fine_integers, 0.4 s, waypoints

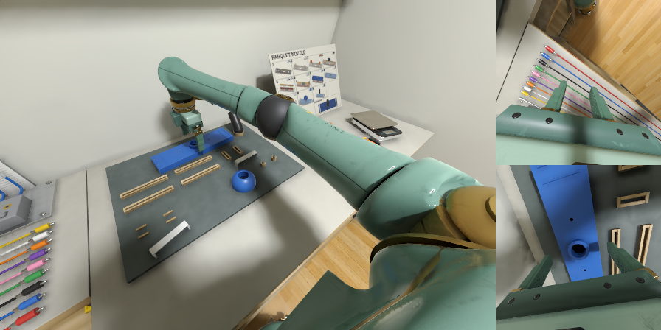R 718 -183 61, 9 -1 -100, -99 -6 -9, 104. L 459 354 159, 0 0 -100, -39 92 0, 43. Base. Head -37 44. Camera 213 -49 403, 57 -43 -70, -60 -80 0
71762,-18319,6116,-22496,21093,-1080,10378,45900,35421,15866,-6173,30764,-67,4304,0,0,0,-6422,7711

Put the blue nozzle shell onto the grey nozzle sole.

71759,-18441,2890,-22496,21074,-1097,10378,45877,35407,15880,-6173,30763,-66,4305,-4,-4,-4,-6418,7711
